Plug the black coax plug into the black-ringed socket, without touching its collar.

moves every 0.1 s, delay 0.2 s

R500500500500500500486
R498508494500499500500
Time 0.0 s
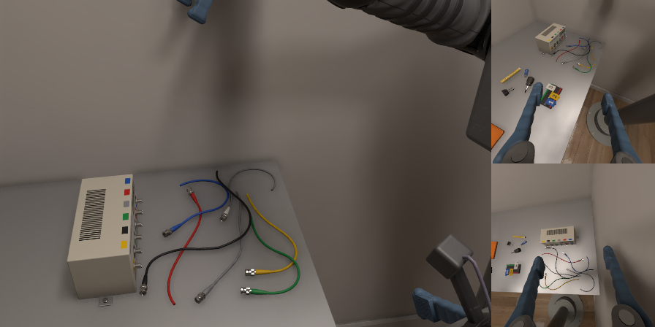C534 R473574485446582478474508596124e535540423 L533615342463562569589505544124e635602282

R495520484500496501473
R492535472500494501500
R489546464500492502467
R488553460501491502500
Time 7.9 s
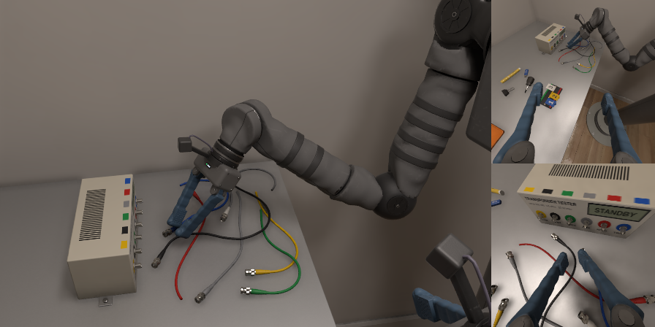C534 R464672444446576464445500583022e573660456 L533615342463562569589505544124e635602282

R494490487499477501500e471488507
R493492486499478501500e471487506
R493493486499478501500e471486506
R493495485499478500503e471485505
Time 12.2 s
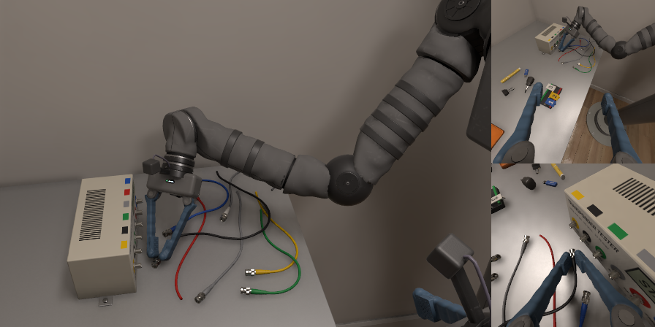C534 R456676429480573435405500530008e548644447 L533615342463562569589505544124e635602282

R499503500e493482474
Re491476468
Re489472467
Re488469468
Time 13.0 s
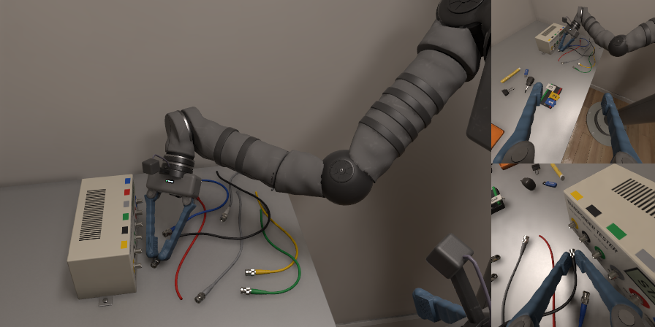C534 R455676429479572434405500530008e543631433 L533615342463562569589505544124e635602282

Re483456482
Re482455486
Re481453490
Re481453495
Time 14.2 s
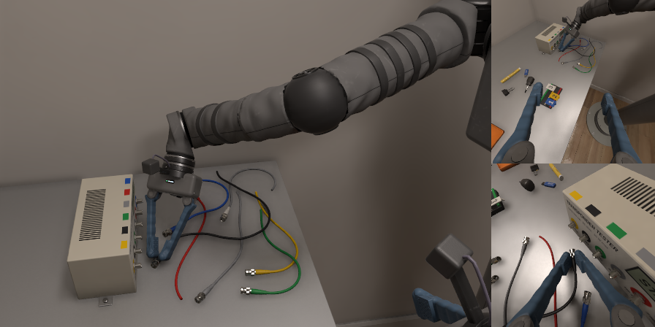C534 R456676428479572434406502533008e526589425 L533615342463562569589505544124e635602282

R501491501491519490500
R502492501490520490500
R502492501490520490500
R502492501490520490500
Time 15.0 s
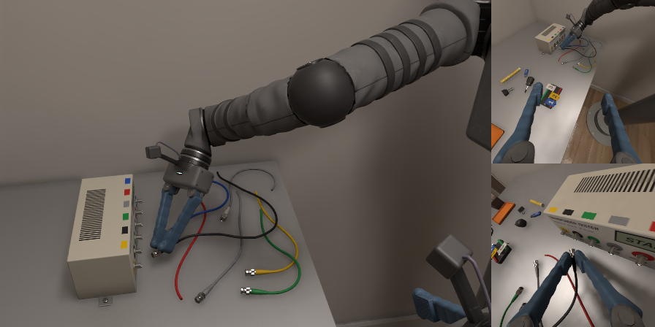C534 R458671429465565432431531565008e528584422 L533615342463562569589505544124e635602282

R503493499490520490500
R503494499490520490500
R503494498491520490500
R503495497491520490500
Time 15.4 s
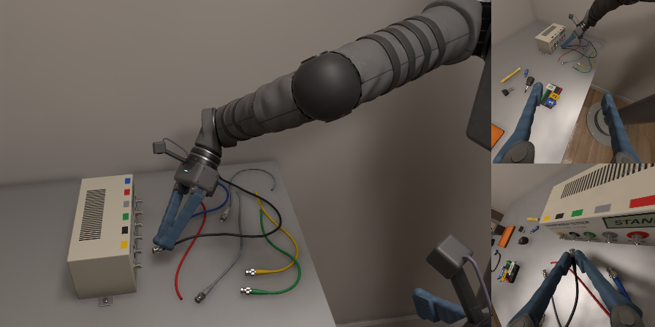C534 R458669429457562434451545575008e529580419 L533615342463562569589505544124e635602282

R503496496491520490500
R501498496491518490500
R498500496492517491500e504490495
R494502497494513493500
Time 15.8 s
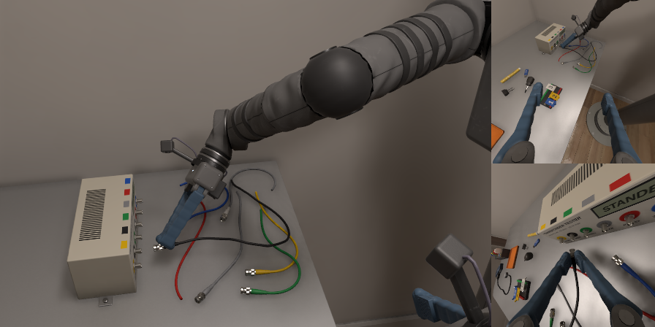C534 R459667428449560439475558578008e532577416 L533615342463562569589505544124e635602282

R491501497
R490500497
R491500499
R493500499
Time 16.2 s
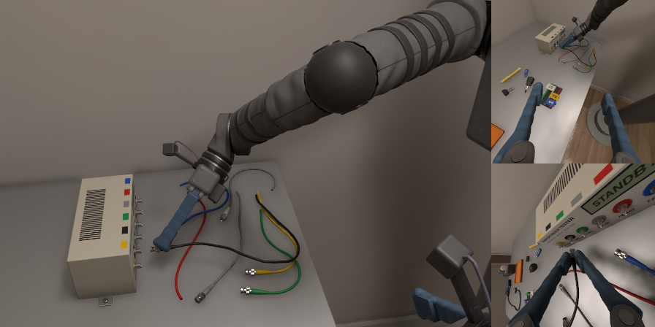C534 R458667427445560442490564576008e533574414 L533615342463562569589505544124e635602282

R496500500
hold
hold
hold
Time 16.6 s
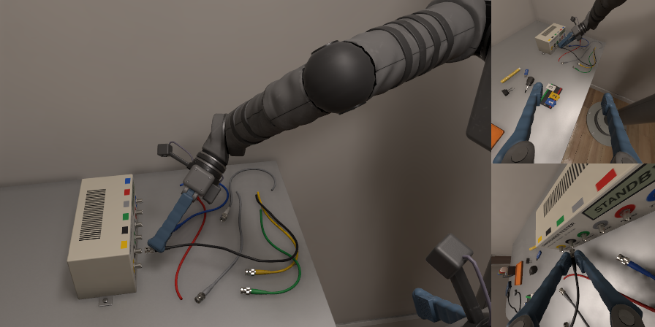C534 R455667427445560442490564576008e532575415 L533615342463562569589505544124e635602282

R499500500499500501500
R498500499499499501500
R497500499
R497499499500499501500
hold
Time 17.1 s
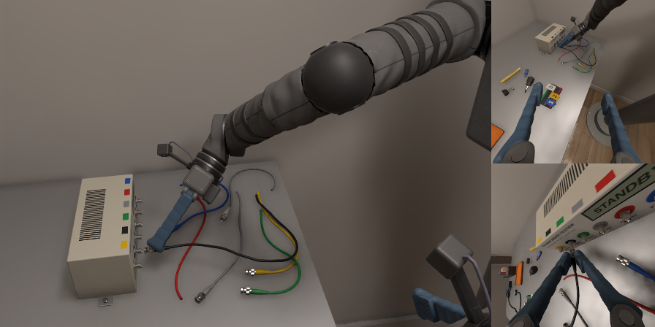C534 R455667427445559441489565576008e532575415 L533615342463562569589505544124e635602282

hold
hold
hold
hold
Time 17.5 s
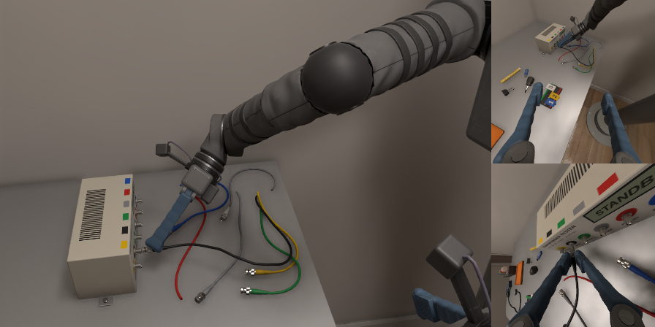C534 R454667426445559441488564576008e532575416 L533615342463562569589505544124e635602282

R499500500
R498500499
hold
R498500500
R498500500
R497500500
hold
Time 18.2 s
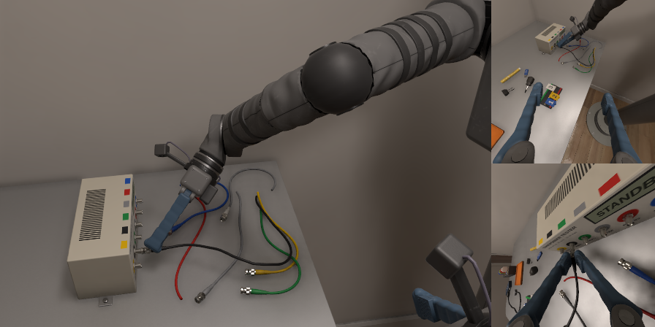C534 R454667426445559441488564576008e532575416 L533615342463562569589505544124e635602282

R497500499
hold
R497500499
hold
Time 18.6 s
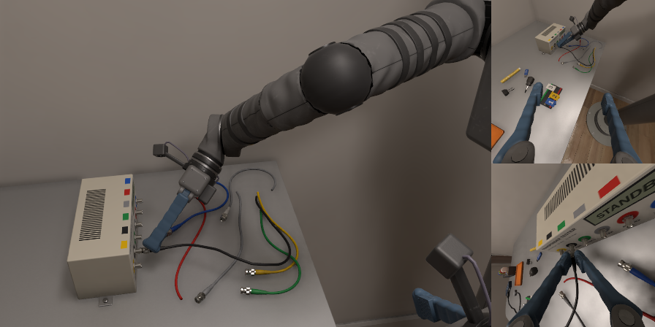C534 R453667426445559441488564576008e531576416 L533615342463562569589505544124e635602282

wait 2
R497500500
R496499500
hold
R496499499
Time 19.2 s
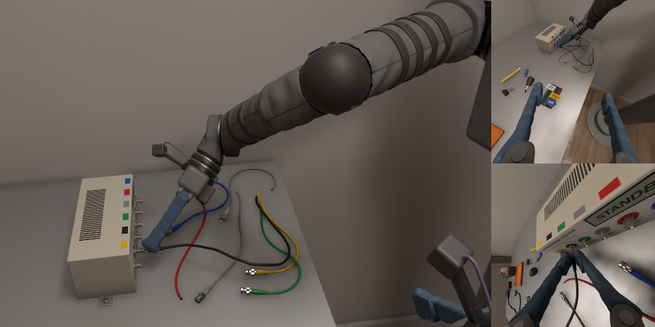C534 R453667426445559441488564576008e531576416 L533615342463562569589505544124e635602282

hold
hold
R495499499
R494499499
hold
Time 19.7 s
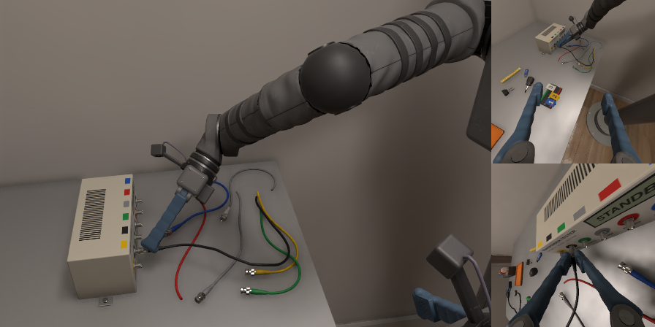C534 R452667426445560441489564576008e531576416 L533615342463562569589505544124e635602282

hold
hold
R495499499
R494499499
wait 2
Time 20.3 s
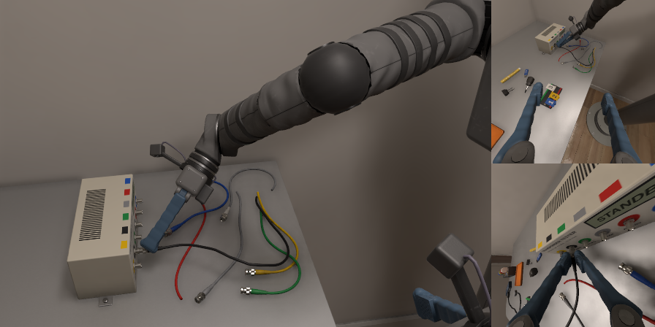C534 R452667426446560441489564576008e531576417 L533615342463562569589505544124e635602282

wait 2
R498499500
R500499500
R501499500
hold
R502499500
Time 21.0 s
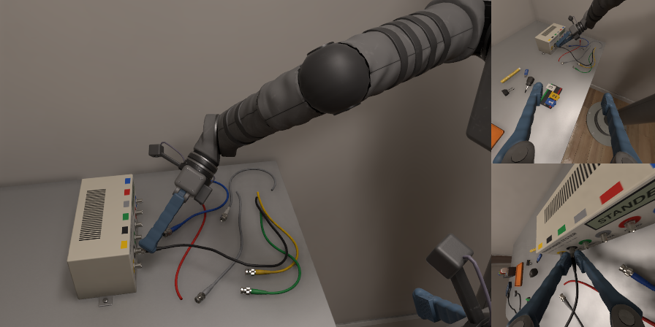C534 R451667426445559441488564576008e531576417 L533615342463562569589505544124e635602282

hold
hold
R500500500
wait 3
R500500500500500500518
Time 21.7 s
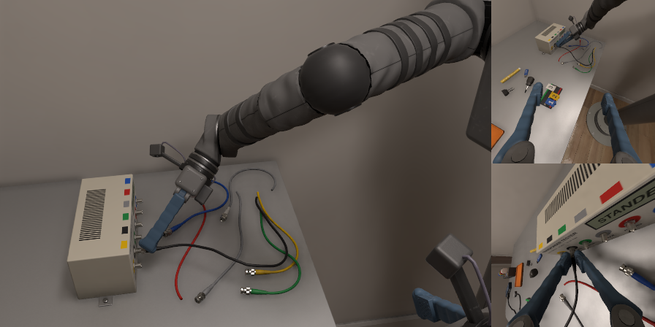C534 R451667426445559441488564576008e531576416 L533615342463562569589505544124e635602282

hold
hold
hold
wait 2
R501499501
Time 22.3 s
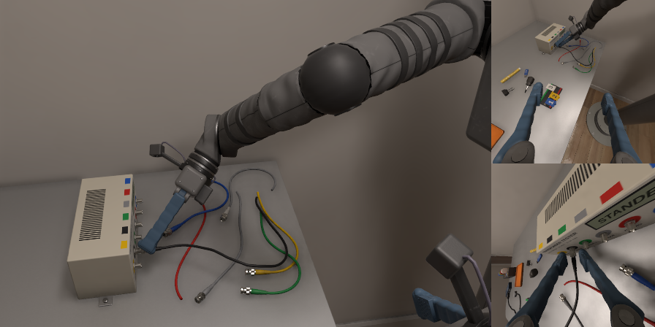C534 R451667426445559441488564576026e531576416 L533615342463562569589505544124e635602282

R507492507501500500500
R515482514503500500500
R522472520509500501500
R525465522515500502500e520465481
R520472518515500502500e514456491
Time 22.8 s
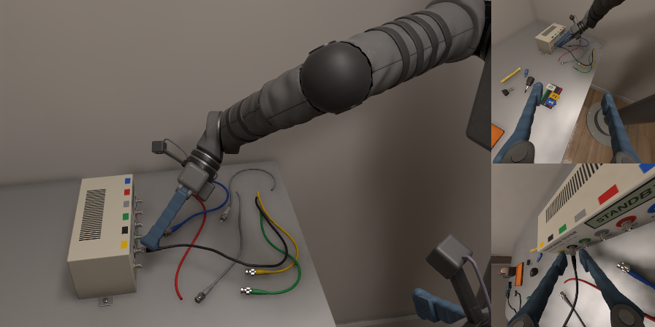C534 R453665428445560442488564576026e532575416 L533615342463562569589505544124e635602282

R512483511e501452508
Re489454524
Re483457533
Re482458538
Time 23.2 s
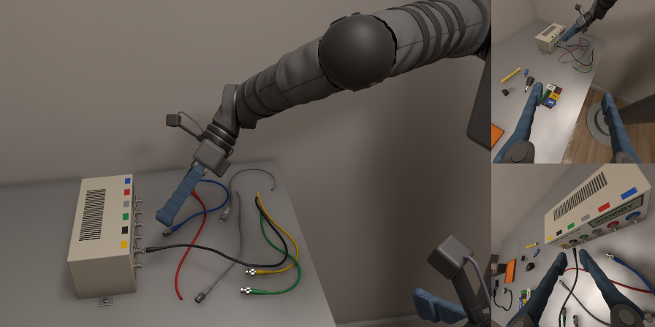C534 R460656434443566451487552585026e536562412 L533615342463562569589505544124e635602282

R503494501503499500540e491459531
R511480505510499501540e512459507
R518469508516499502540e530460486
R519466508518500502540e538463478
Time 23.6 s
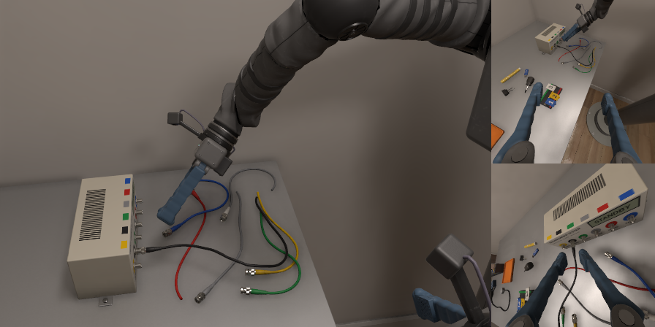C534 R460655434443567452487550585026e531548423 L533615342463562569589505544124e635602282

R515473507515500502500e533472481
R508484504e520484489
hold
hold
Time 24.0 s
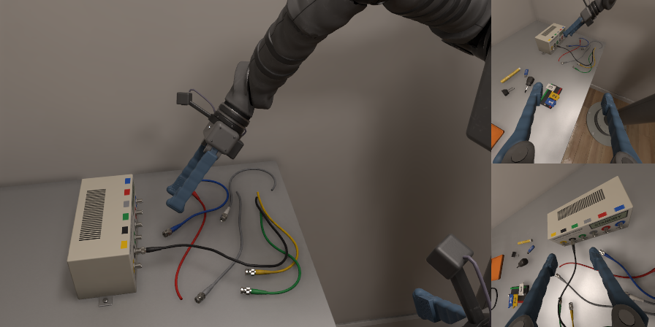C534 R466646437441572464486534593069e541536418 L533615342463562569589505544124e635602282

hold
hold
hold
hold
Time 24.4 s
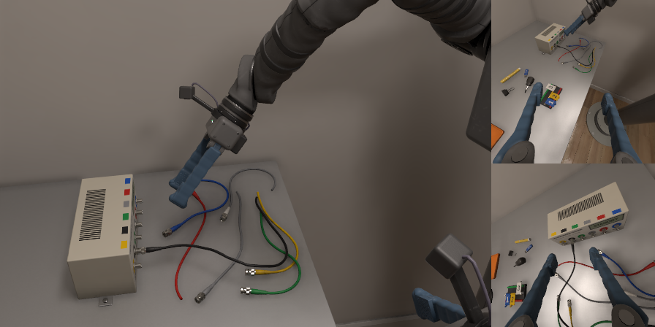C534 R467644437441573466486531594069e543534417 L533615342463562569589505544124e635602282

hold
hold
hold
hold
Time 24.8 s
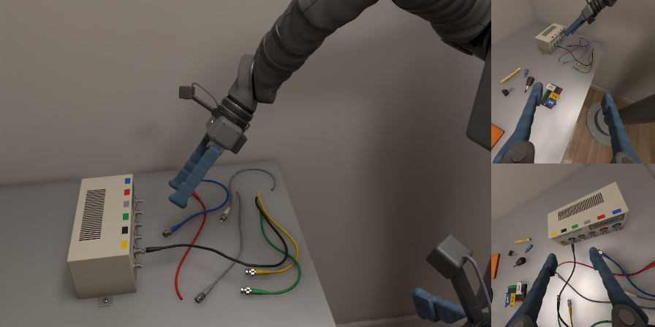C534 R467644437441573466485531594069e543534417 L533615342463562569589505544124e635602282

hold
hold
hold
hold
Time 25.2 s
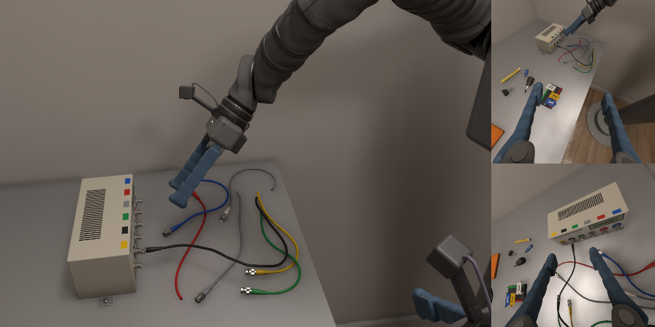C534 R467644437441573466485531594069e543534417 L533615342463562569589505544124e635602282

done
